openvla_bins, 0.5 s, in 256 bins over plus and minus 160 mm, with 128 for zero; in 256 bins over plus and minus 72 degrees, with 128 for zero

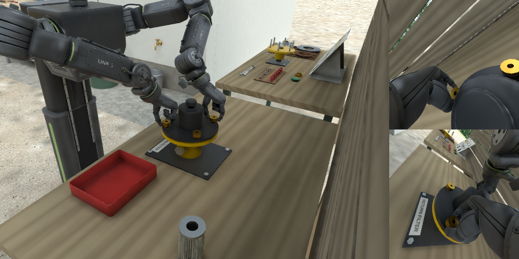R -95 -24 885, -5 86 51, 85 -23 47, 13, tips 13 22 104, 12 60 105, 5 36 54, -8 33 49, -18 33 45. L 64 -41 921, -4 86 51, -96 -18 23, 14, tips 12 -21 104, 13 -59 106, 5 -37 54, -8 -34 49, -18 -33 44. Base. Camera 572, 4 -86 -51

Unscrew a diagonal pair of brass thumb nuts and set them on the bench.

129 127 128 125 204 173 51 128 126 128 128 129 128 128 127 130 128 127 129 128 128 128 128 128 129 125 203 173 55 128 130 128 128 126 128 128 128 131 128 128 130 128 128 130 128 128 128
